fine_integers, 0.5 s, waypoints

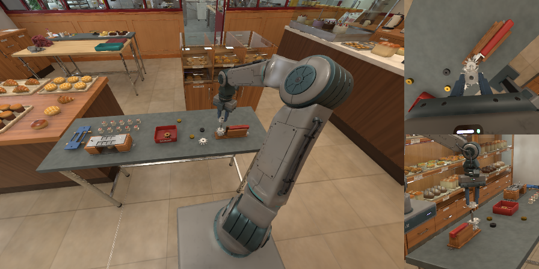R 545 -63 149, -1 0 -100, -74 -67 0, 30. Base. Camera 1 138 636, 66 -11 -74, -16 -99 0
54541,-6287,14850,28724,-12672,-105,3044,0,0,0

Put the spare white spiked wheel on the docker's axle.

54578,-6134,13126,28716,-12674,-102,82,-13,0,-1
